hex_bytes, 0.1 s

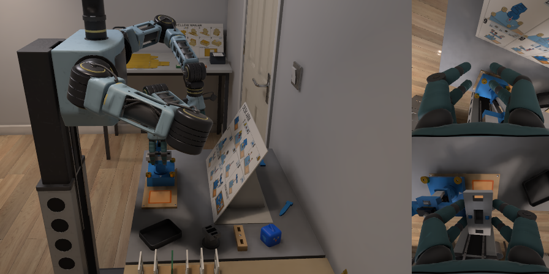R -145 599 1102, 0 100 7, 8 7 -99, 42, tips 19 -31 130, 19 27 131, -19 28 130, -19 -30 131. L -33 597 1344, 0 100 0, 42 0 -91, 31, tips 18 24 131, 19 -24 131, -19 -24 131, -19 24 131. Base. Camera 1572, 1 43 90, 100 -2 0

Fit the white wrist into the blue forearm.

8088017F48008008007888007B680380085280080085380080079D800800800800800800800B94800800800800800800800800800800800800800800800
